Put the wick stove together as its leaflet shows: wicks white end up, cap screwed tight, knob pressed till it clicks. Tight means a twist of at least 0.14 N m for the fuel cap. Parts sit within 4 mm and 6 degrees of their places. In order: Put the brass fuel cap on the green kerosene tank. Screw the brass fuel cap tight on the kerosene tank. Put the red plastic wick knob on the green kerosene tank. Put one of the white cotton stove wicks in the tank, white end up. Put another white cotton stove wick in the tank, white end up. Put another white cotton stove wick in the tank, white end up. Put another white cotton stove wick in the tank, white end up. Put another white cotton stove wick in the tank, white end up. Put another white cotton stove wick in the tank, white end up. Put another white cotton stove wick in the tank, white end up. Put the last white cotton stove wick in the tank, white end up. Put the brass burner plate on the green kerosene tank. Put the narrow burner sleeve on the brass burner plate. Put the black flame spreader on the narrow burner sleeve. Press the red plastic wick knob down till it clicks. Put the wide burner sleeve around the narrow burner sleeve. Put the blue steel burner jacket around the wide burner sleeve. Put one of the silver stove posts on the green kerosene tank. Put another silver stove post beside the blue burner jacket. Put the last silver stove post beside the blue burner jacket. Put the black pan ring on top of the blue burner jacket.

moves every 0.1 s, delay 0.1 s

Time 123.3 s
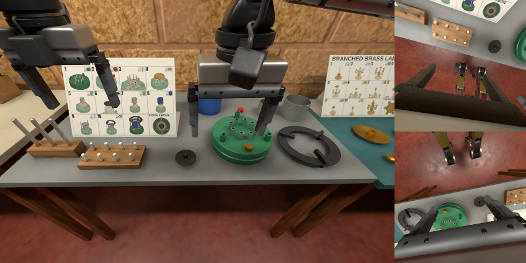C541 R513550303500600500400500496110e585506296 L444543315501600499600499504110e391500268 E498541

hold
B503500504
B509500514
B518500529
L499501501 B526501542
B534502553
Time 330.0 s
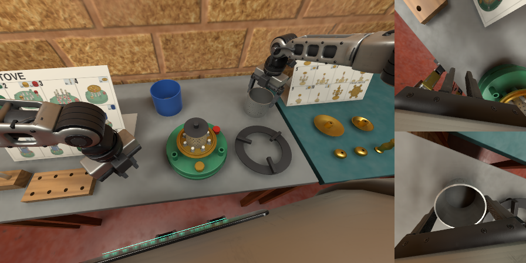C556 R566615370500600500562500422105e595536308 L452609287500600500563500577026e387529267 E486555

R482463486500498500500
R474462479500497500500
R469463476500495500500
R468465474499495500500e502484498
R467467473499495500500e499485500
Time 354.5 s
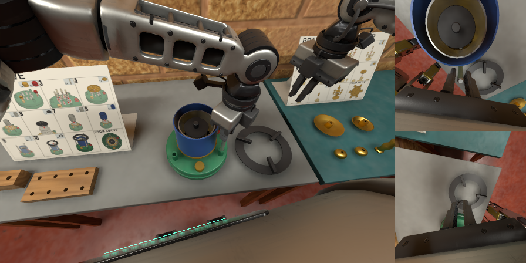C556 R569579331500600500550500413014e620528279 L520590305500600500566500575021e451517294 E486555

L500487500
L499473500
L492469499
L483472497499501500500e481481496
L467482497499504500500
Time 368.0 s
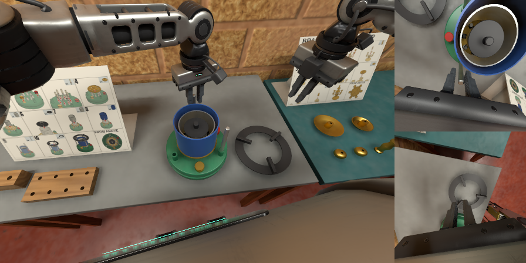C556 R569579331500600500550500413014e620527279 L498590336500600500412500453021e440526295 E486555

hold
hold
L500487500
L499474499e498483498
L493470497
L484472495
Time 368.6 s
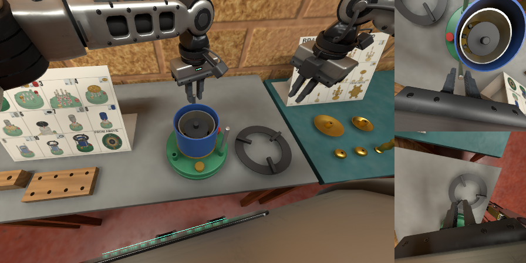C556 R570579331500600500550500413014e620527279 L497582336500600500412500453021e438520294 E486555

L469481491500498500500
L456492487500495500507
L450499486500493500500e451495485
L450502485500493500500e453497482
L450504485499493500500e456500480
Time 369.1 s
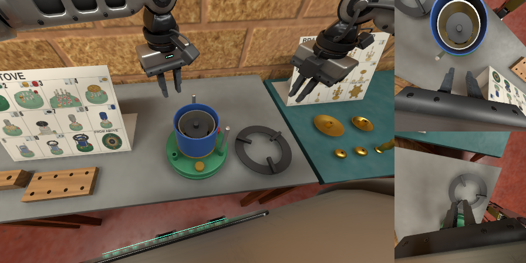C556 R570579331500600500550500413014e620527279 L479575331500600501415501448028e420517289 E486555

L449506485499492500500e458501477
L450506485499491500500
L450505485499491501500
L450504485499491501500
L450504485500490500500
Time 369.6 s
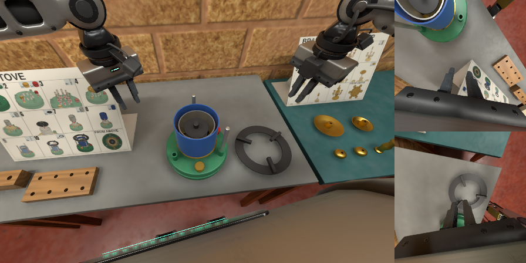C556 R569579331500600500550500413014e620527279 L448578322500600500425500434028e393519272 E486555

L450505485500490500500e470502465
L450505485499490500500
L451503485500489500500
L451504485500489500500
L450504486500490501500
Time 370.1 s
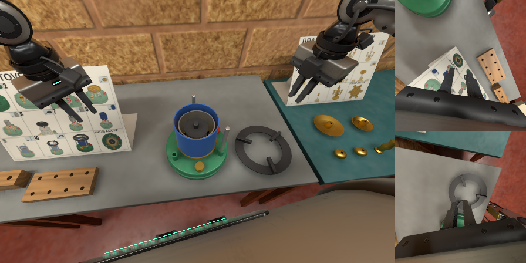C556 R569579331500600500550500413014e620527279 L423580314501600500439501421028e380521256 E486555

L450504486499490501500
L450503485499489500500e489503468
L450503485500489500500e491503469
L450503485500490500500e493504472
L450504485500490501500
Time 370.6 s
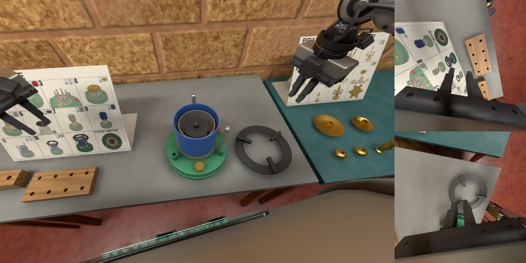C556 R570579331500600500550500413014e620527279 L395582306500600500456500410028e373524237 E486555

L450504486500490501500
L450503486500491500500
L450503485500491500500
L450503485500491501500
L450503486500492501500
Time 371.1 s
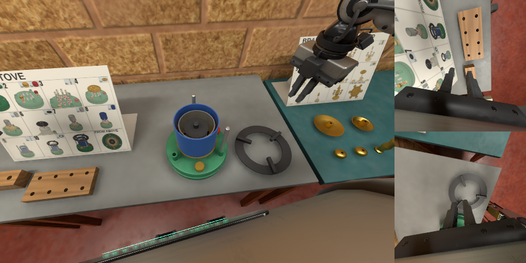C556 R569579331500600500550500413014e620527279 L365585296501600500475500403028e371527224 E486555

L450503486500492500500
L451504485500492500500
L451504485500493501500
L450505486500496501500e502498509
L453505487500498501500e501498515
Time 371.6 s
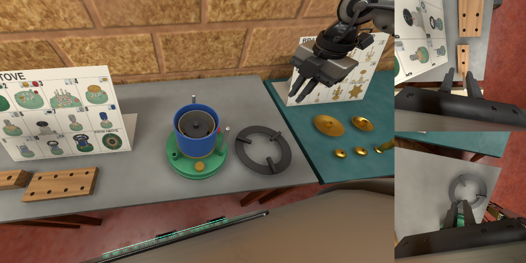C556 R569579331500600500550500413014e620527279 L337587288501600500489500401028e371528226 E486555

L463506490e501500517
L475507493
L486505497
L494502500
hold
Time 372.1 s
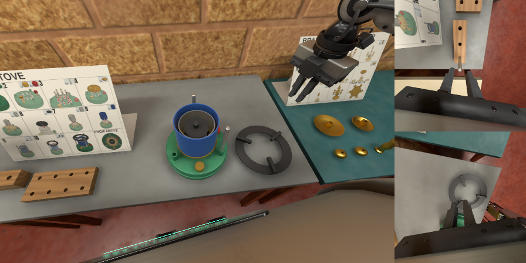C556 R570579331500600500550500413014e620527279 L322590284500600500490500401028e371528231 E486555

hold
hold
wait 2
L500503500
L500508500
L500516500
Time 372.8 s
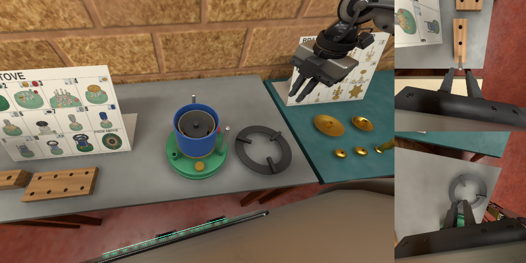C556 R569579331500600500550500413014e620527279 L322591284500600500490500401028e371529232 E486555

L500522500
L500525500
L500523501
L500515501
L500507500
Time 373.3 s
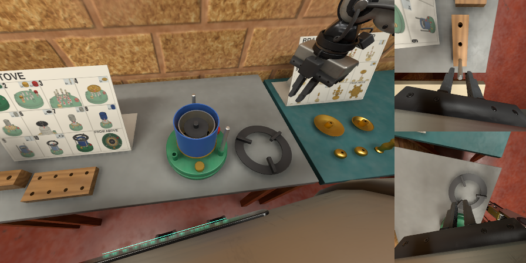C556 R569579331500600500550500413014e620527279 L322602284500600500490500401028e372533234 E486555

hold
hold
L500500500500500500478
hold
hold
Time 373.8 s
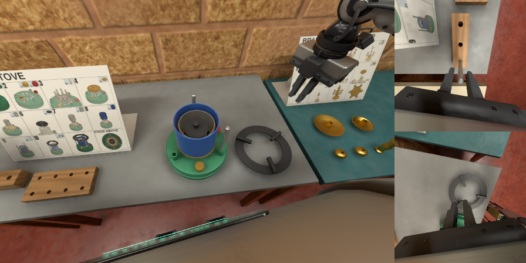C556 R569579331500600500550500413014e620527279 L322603284500600500490500401011e372533234 E486555

hold
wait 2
L500487500
L501473500
L506467500
L513468501
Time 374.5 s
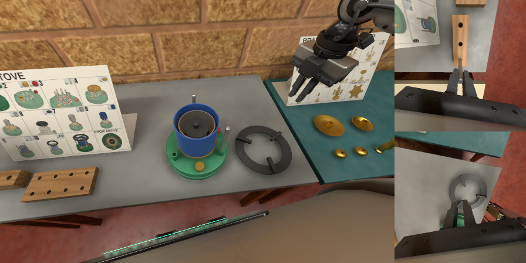C556 R570579331500600500550500413014e620527279 L322596284499600500490500401011e371530231 E486555

L529476503500498499500
L544484505500497499500
L551490506500497499500
L553494506500497499500
L554496506500496499500e501498488
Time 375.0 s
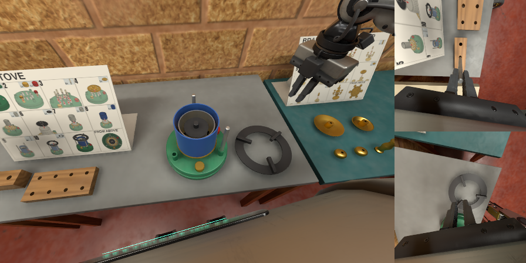C556 R569579331500600500550500413014e620527279 L339586286499600500493500400011e371529221 E486555

L553496505500496499500e501498493
L553497505500496499500e501498497
L554497506499496499500
L554496507500495499500
L553497506500495499500
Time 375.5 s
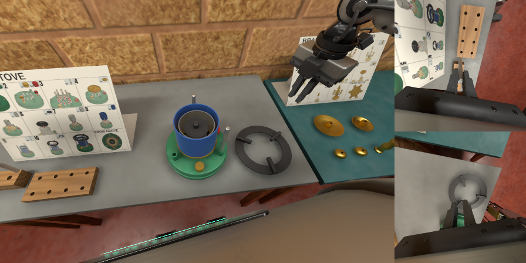C556 R569579331500600500550500413014e620527279 L372583289499600500501500400011e371528218 E486555

L553497506500495499500
L554497506500495500500
L553496506500495500500
L553496506500495499500e503490527
L553496506500495499500
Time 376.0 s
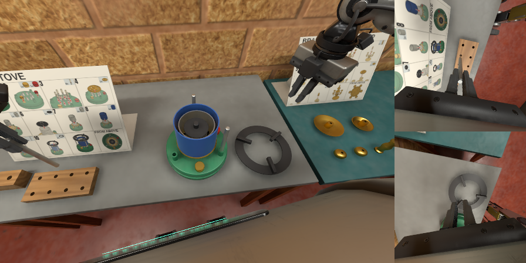C556 R569579331500600500550500413014e620527279 L398581292499600500510500401011e371526226 E486555

L552496506500495499500
L552496506500496499500
L552496506500496500500e514488541
L553496506500495500500e518487543
L553496506500495499500e522490543
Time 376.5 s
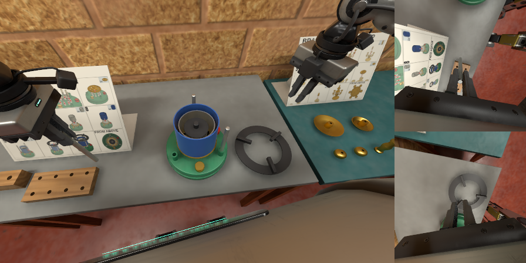C556 R570579331500600500550500413014e620527279 L428579296499600500519500402011e376520246 E486555

L553496505500496499500e526490542
L552496505500496500500e531489542
L552496506500496500500e534491540
L552496506501497499500e538492537
L552498506501498499500e540494534
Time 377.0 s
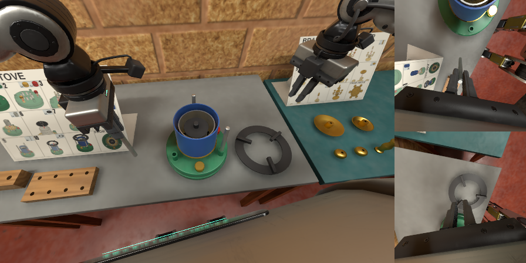C556 R569579331500600500550500413014e620527279 L460577299499600500528500404011e396513274 E486555

L550499505e541496530
L540502504500499500500e533499522
L527503503e524500514
L514503502
L506502501
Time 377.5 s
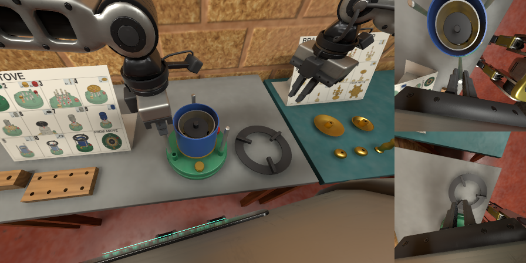C556 R569579331500600500550500413014e620527279 L481577301500600500530500404011e412513285 E486555

hold
hold
hold
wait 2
L499503500
L499506500
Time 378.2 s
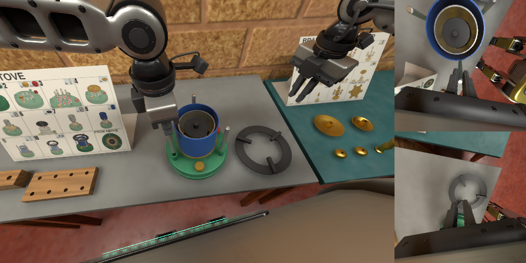C556 R569579331500600500550500413014e620527279 L482578302500600500529500404011e413513285 E486555

L499508500
L500508500
L500508500
L500507500
L500507500
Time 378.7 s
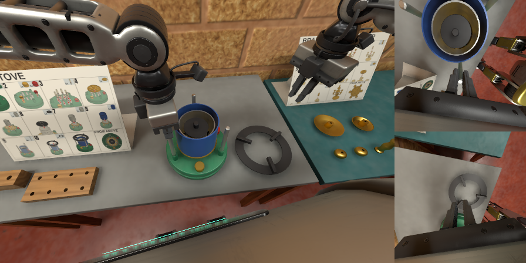C556 R569579331500600500550500413014e620527279 L482582302500600500529500404011e413515286 E486555

L500506500
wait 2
L500500500
hold
L500501500
L500506500
L500511499
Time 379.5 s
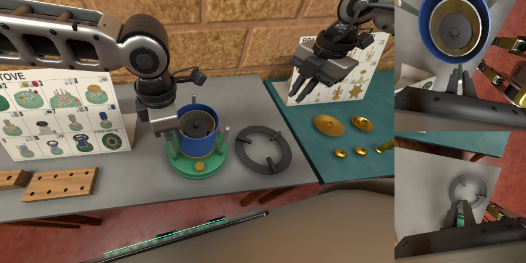C556 R569579331500600500550500413014e620527279 L482585302500600500529500404011e413517286 E486555

L500511500
L500509500
L500505500
L500502500500500500510
hold
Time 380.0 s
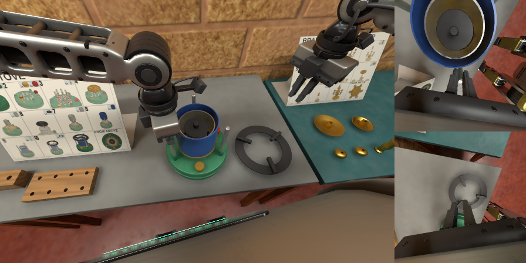C556 R569579331500600500550500413014e620527279 L482589302500600500530500404011e413519287 E486555

hold
hold
hold
hold
hold
